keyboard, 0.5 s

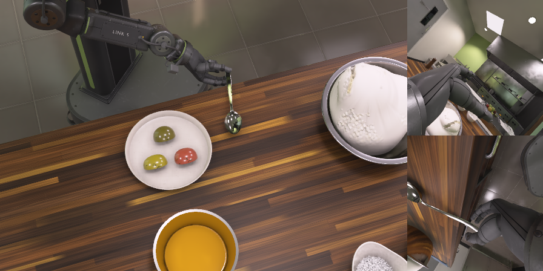R 82 1377 821, 99 0 -14, 0 100 -5, 29, tips 13 19 104, 20 60 105, 5 60 105, -8 34 56, -18 33 50. L 315 964 932, -29 -6 -96, -94 21 27, 81, tips 13 10 103, 18 -89 104, 3 -89 105, -11 -90 102, -24 -88 86. Camera 1375, 1 91 42, 100 -2 0

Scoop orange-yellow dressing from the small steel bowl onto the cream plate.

R> x11 thumb 0 3 1 index 0 -5 1 middle 0 -5 1
